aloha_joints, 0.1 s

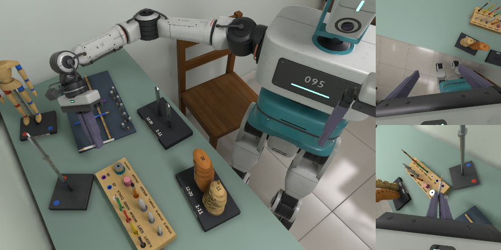R joints 64 80 -58 71 -66 82 -19, 486 -501 146, 30 46 -84, 19 -89 -41, 6. L joints 152 29 -111 93 143 -100 59, 349 128 418, 0 0 -100, 0 -100 0, 128. Torso joints 357. Base. Camera 761 -12 884, -52 -31 -80, -51 86 0
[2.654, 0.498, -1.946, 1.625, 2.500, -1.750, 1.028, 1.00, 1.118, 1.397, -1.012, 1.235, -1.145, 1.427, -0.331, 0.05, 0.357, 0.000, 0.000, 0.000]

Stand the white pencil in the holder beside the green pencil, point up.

[2.654, 0.498, -1.946, 1.625, 2.500, -1.750, 1.028, 1.00, 1.057, 1.428, -0.997, 1.278, -1.030, 1.314, -0.479, 0.00, 0.357, 0.000, 0.000, 0.000]
